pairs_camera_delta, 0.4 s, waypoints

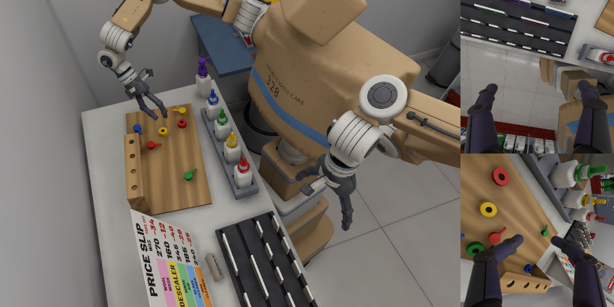R -243 -131 1127, 52 72 46, 68 -2 -74, 44, tips 0 -31 146, 0 30 147. L 206 105 741, 0 56 83, -57 -68 46, 126, tips 0 75 146, 0 -74 147. Base. Camera 1876, 0 -56 -83

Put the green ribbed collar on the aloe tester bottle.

R: position x=-57 y=+34 z=+30 rotation rx=+0.0 ry=-33.5 rz=-6.2 thumb thumb_x=+0 thumb_y=+0 thumb_z=+0 index index_x=+0 index_y=+0 index_z=+0 | L: position x=+0 y=+0 z=+0 | base forward=+0 left=+0 turn_left=+0.0
